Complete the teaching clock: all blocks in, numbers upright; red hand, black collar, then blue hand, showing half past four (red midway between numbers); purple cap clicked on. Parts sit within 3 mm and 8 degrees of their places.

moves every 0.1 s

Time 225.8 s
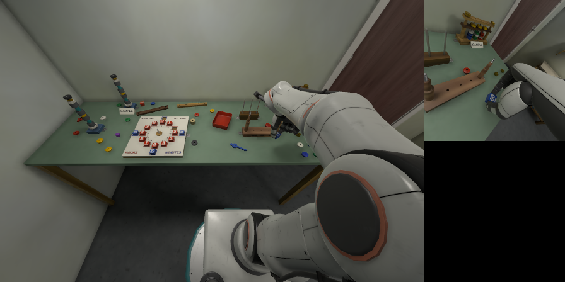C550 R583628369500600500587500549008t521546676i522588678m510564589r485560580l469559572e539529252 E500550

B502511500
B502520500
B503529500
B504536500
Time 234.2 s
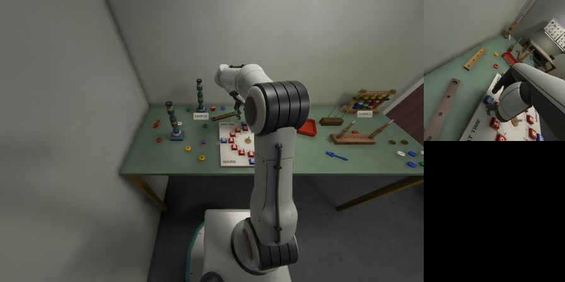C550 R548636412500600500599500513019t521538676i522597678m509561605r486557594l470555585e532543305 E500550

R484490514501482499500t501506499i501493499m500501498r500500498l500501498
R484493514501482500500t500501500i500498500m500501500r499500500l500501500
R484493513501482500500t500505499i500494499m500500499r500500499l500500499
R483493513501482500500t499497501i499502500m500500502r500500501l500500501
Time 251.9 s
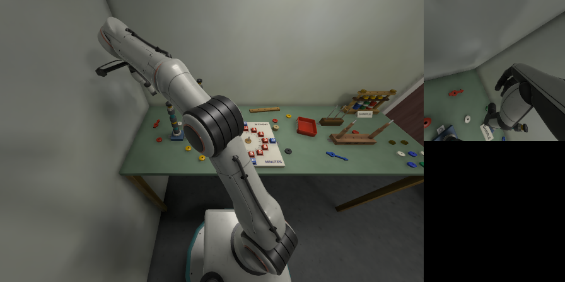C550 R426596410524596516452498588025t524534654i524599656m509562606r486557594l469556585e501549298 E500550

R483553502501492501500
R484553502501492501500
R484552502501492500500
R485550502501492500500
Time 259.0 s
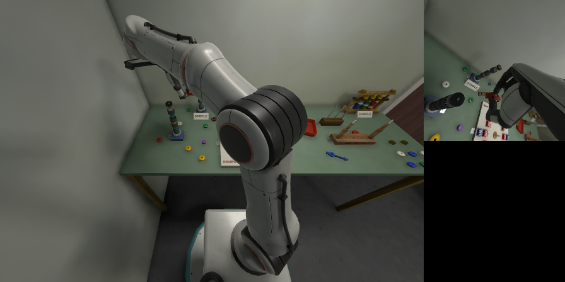C550 R473590396530596498519497598010t524544655i525586657m509564589r486561580l469559572e519535284 E500550

R545522488499520498500
R546523488499520499500
R545522489500519499500
R547523489499520498500
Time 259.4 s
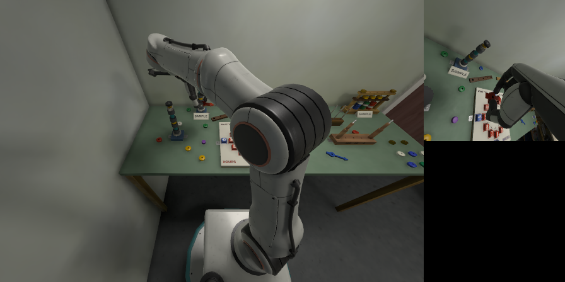C550 R492600391527596489547497588010t524544655i525586657m509564589r486561580l469559572e524534281 E500550

R546523488499520498500
R546523488499520499500
R546523488500519499500
R546523489499519499500
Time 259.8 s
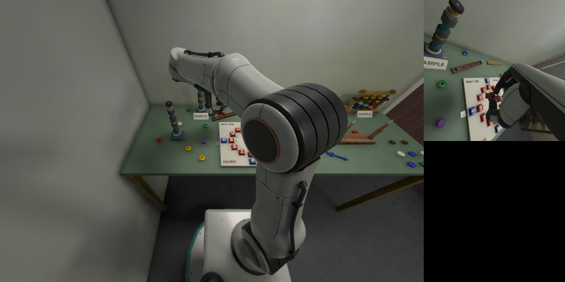C550 R513611385522595480573497569010t524544655i525586657m509564589r486561580l469559572e527533281 E500550

R547523488499520499500
R547523488499520498500
R546523488499519498500
R544523488500518499500
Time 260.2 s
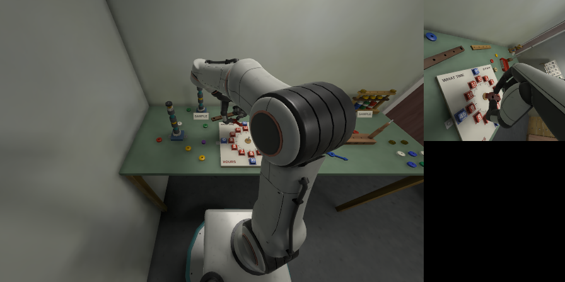C550 R533621380516595474590497544010t524544655i525586657m509564589r486561580l469559572e530533284 E500550

R542522489500517499500
R538520490499516499500
R532519491499514499500
R524521493500510499500
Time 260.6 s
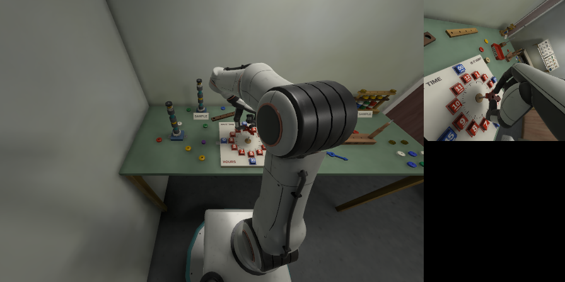C550 R548630375509595470598498522010t524544655i525586657m509564589r486561580l469559572e533534287 E500550

R514522496500505499500
R507518498500502499500t501508497
R503513499500501499500
R501507498t501507498
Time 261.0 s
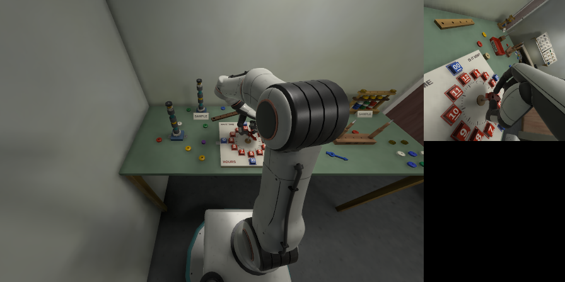C550 R552638375508595470599497517010t524544655i525586657m509564589r486561580l469559572e533535290 E500550

Rt501504498i501496498
Rt501504499m500500502r499499501l501500501
Rm500499503r500499502l501499502
Rm500499503r500499503
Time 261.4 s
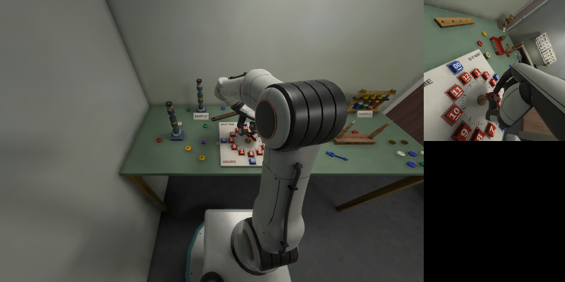C550 R552639374508595470599497517010t525544655i525586657m509564591r486560581l469559573e533536291 E500550

Ri500496499m500499502l501499502
hold
hold
hold
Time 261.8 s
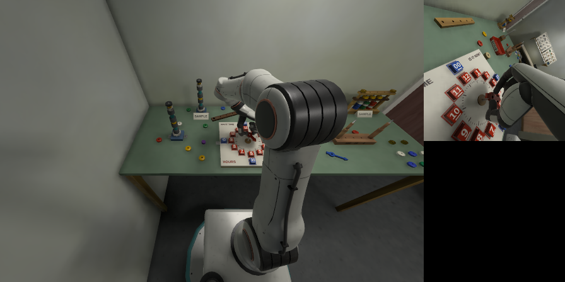C550 R552639374508595470599497517009t525544655i525586657m509563593r486560583l469558575e533535291 E500550

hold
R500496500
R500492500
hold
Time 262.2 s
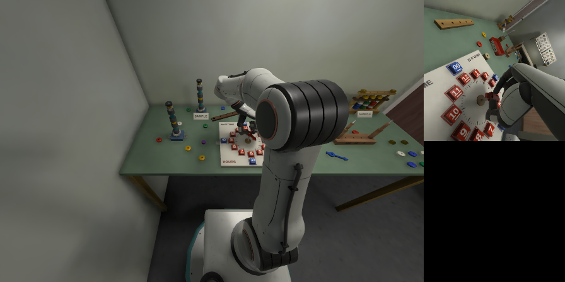C550 R552637375508595470599497517009t525544655i525586657m509563593r486560583l469558575e533535290 E500550

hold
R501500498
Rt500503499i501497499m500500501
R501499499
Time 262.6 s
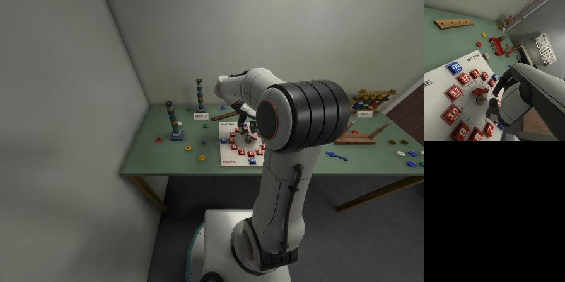C550 R552637374508595470599497517003t525548654i526582656m509563593r486560583l469558575e533535290 E500550

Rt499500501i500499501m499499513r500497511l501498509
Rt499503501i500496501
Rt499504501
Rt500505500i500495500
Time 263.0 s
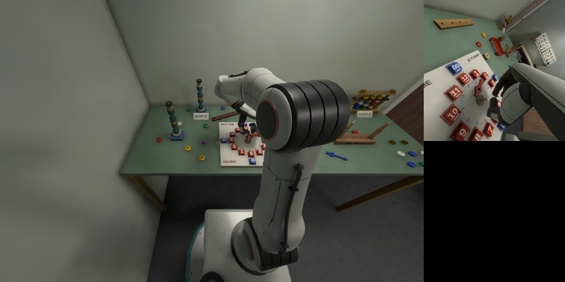C550 R552637374508595470599497517000t524551655i526579657m509561605r486557593l470556584e533535290 E500550

Rt500505500i500495500l500500501
Rt500504500i500495500
Rt500504500
Rt500499500i500503499
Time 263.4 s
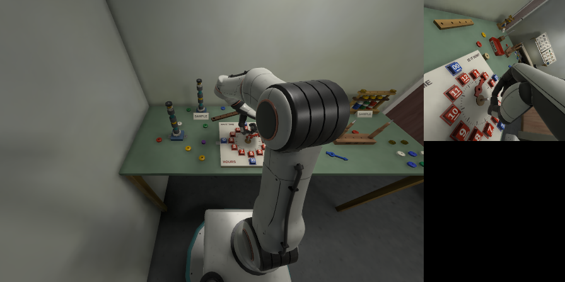C550 R552637374508595470599497517000t524556655i526576658m509561605r486557594l470555585e533535290 E500550

Rt500493500i500509499
Rt500487500i499514499
Rt500484500i499517500
Rt499484501i498515500
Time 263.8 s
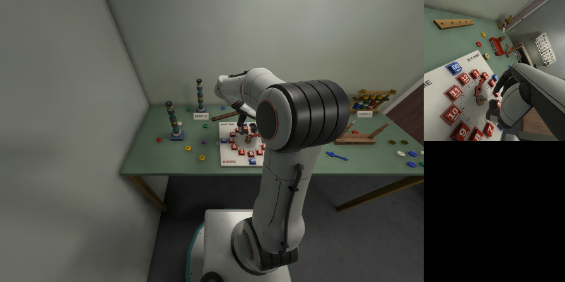C550 R552637374508595470599497517014t524542655i525592657m508562606r486557594l470556585e533535290 E500550

hold
Rt500495500
Rt500499499i499501500
hold
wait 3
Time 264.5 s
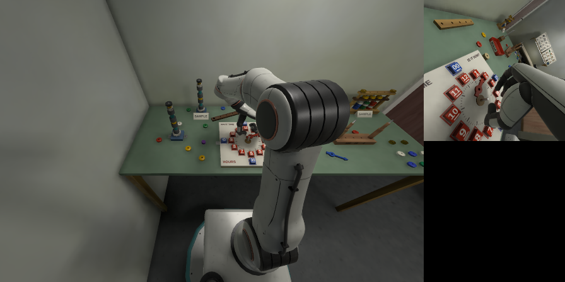C550 R552637374508595470599497517025t524534655i524599657m508562606r486557594l470556585e533535290 E500550

R500496499501496500500
R500493500501492500500
R501492500502488501500
R501494501503484501500
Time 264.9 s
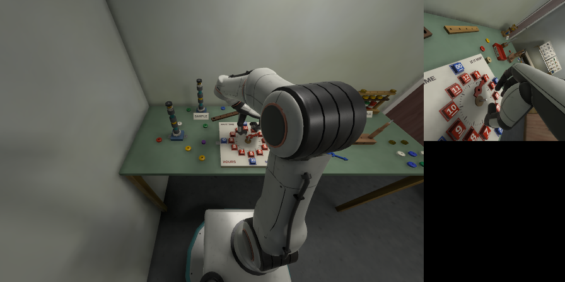C550 R552635375512596473595497530025t524534655i524599657m508562606r486557594l470556585e534534285 E500550

R501496500503482501500
R501497500503482501500
R501499500503482502500
R501499500503482502500
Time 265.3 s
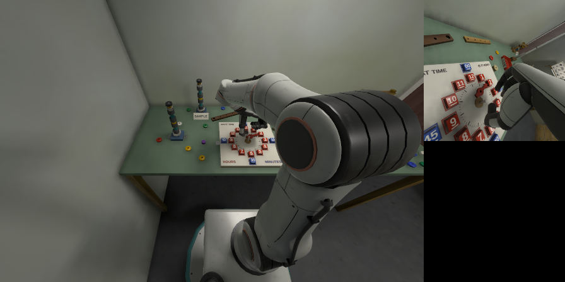C550 R553634376516596479585497553025t524534655i524599657m508562606r486557594l470556585e536531275 E500550

R502499501503482502500
R502499501503482502500
R501500500503483502500
R501499500503482502500
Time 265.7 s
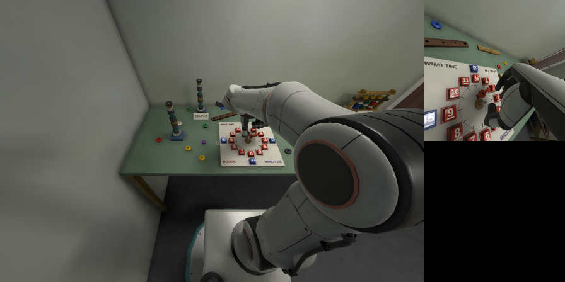C550 R553634377519597488565497576025t524534655i524599657m508562606r486557594l470556585e539529265 E500550

R502499501503482503500
R502499501502482503500
R503499501502482503500
R503499501502482503500
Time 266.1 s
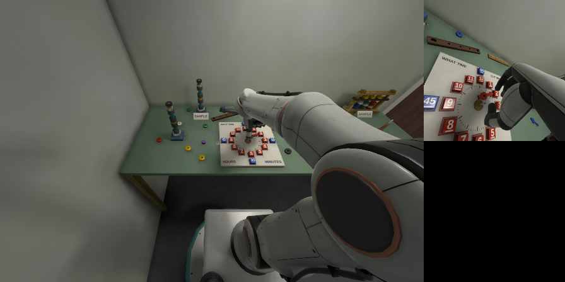C550 R554634378518598495542497591025t524534655i524599657m508562606r486557594l470556585e540529256 E500550

R502500500502482503500
R502500501502483503500
R502499501501484503500
R502500501501484503500
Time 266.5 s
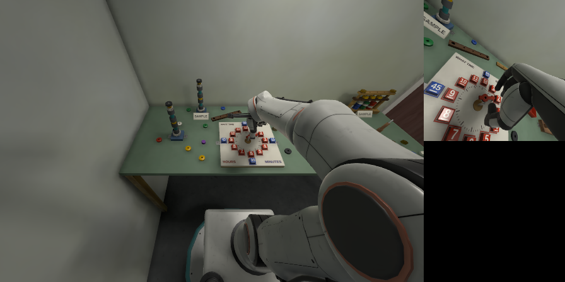C550 R554635379515599500520497598025t524534655i524599657m508562606r486557594l470556585e539529251 E500550

R502500501501485503500
R503500501501487503500
R502500502500488503500
R502500502500488503500
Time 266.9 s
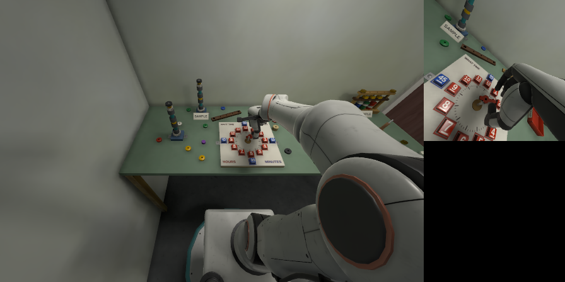C550 R555635380511599503497497600025t524534655i524599657m508562606r486557594l470556585e539529252 E500550

R502501502500487503500
R501502501500487503500
R501503501500486503500
R502503502500484503500
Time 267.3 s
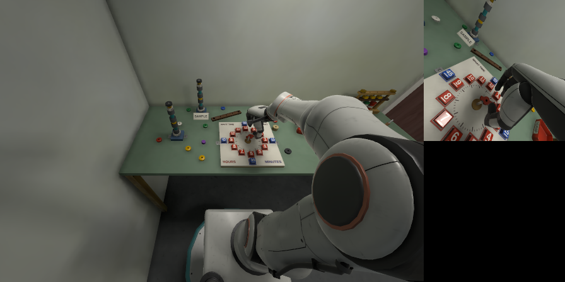C550 R555636381507600505476497597025t524534655i524599657m508562606r486557594l470556585e539529256 E500550

R502504502500482503500
R502504503500482503500
R502504503499482503500
R502505502499483503500
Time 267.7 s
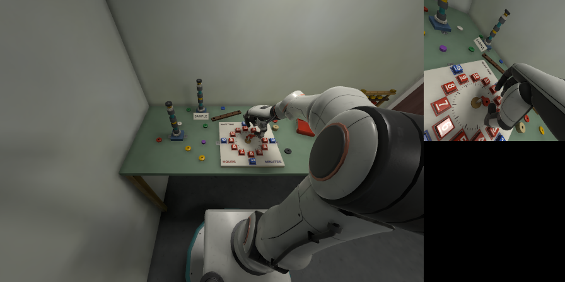C550 R556638382502600505451496587025t524534655i524599657m508562606r486557594l470556585e542529264 E500550

R502506501499485502500
R502506501498487502500
R501506501498489502500
R501508501499491502500
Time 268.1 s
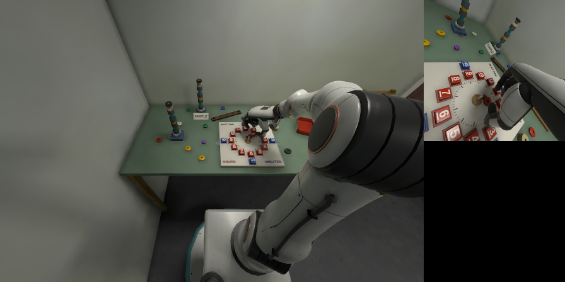C550 R556641382498600503435496576025t524534655i524599657m508562606r486557594l470556585e546531273 E500550

R501508500500494501500
R501508500499496501500
R500505500499497500500
R500501500500499500500
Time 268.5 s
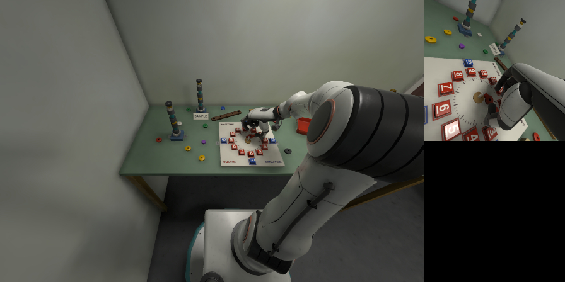C550 R556644383498600502431497572025t524534655i524599657m508562606r486557594l470556585e548532278 E500550

hold
hold
R500500499
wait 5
R499499500
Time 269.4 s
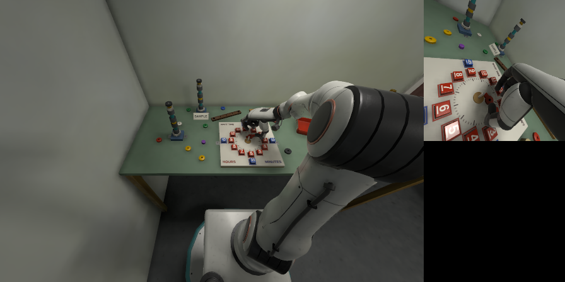C550 R556644383497600503431496572025t524534655i524599657m508562606r486557594l470556585e548532278 E500550

hold
hold
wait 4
R501509499
R501518499
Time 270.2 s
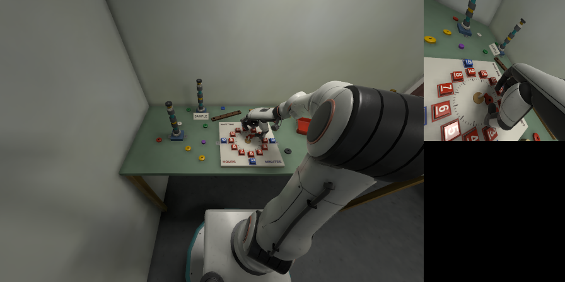C550 R556644383497600503431496572025t524534655i524599657m508562606r486557594l470556585e549532278 E500550

R501520500
R501516500
R500509499
hold
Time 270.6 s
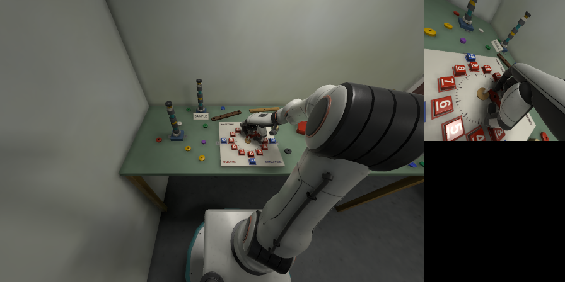C550 R556652383497600502431497572025t524534654i524599657m508562606r486557594l470556585e550533282 E500550

hold
Rt501506500i501495500
hold
Ri501495500
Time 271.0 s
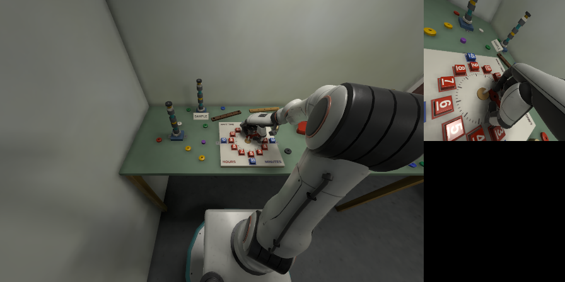C550 R556652383497600502431497572018t524539654i525595656m508562606r486557594l470556585e550533282 E500550

Ri500495500
Ri500495500
Rt500501500i500495500
Rt500502500i500495500
Rt500503501i500500499
Rt500504501i500501500
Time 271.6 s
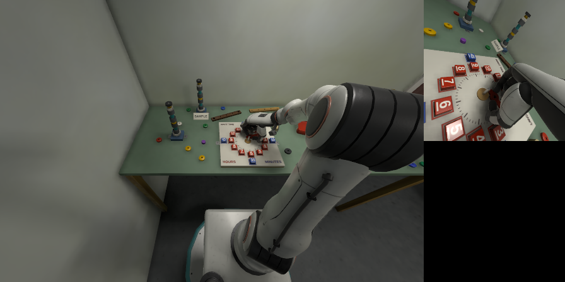C550 R556652383497600502431496572012t524542655i525591657m508561605r486557594l470556585e550533282 E500550

Rt500504500
hold
Rt500503500
Rt500500499i500497499m500500499r500500499l501500499
Rt500502498i500495498m501500496r500501496l501501497
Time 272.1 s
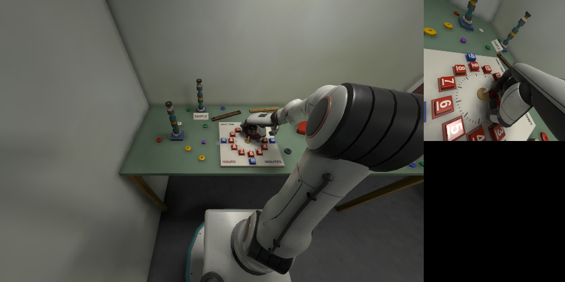C550 R556652383497600502431496572010t524545655i525592657m508562606r486557594l470556585e550533282 E500550

Rt501503498i501493497m501499495r500500496l501501496
Rt500502499i500496499m500500495r500500496
Rt500503499m500500495r500500496l500500497
Rm500500496r500500496l500500497
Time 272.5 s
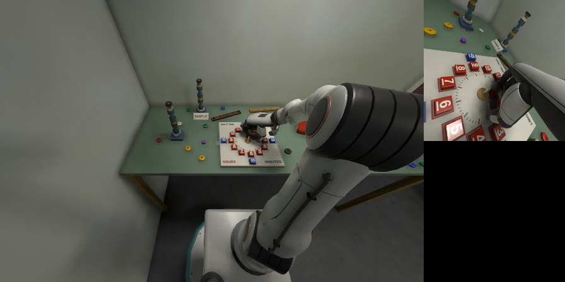C550 R556652383497600502431496572010t524544654i525590656m509561599r486557589l470557580e550533282 E500550

Rm500500496r500501496l500501497
Rm500501497l500501497
hold
Rr499501499
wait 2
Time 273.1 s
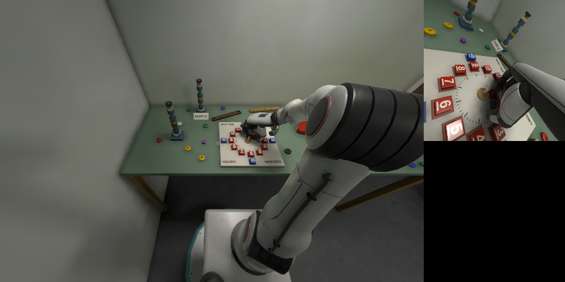C550 R556652383497600502431496572010t524545654i525590656m509562595r486559585l469558576e550533282 E500550

R500496499
R500492499
R500485499t501504499i501495498m500500499r500501499
R500479499500502500500t501505499r500501498l501500499
